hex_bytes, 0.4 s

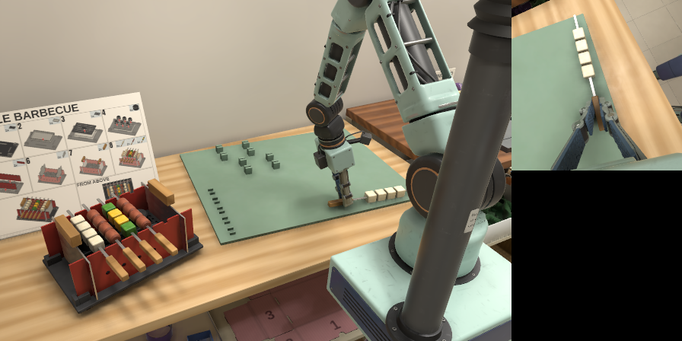R 249 697 999, 30 95 8, 30 -1 -95, 13. Base. Camera 1575, 1 53 85, 100 -1 0

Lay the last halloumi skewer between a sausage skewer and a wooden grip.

6EB8786178867FB656FFF800800800
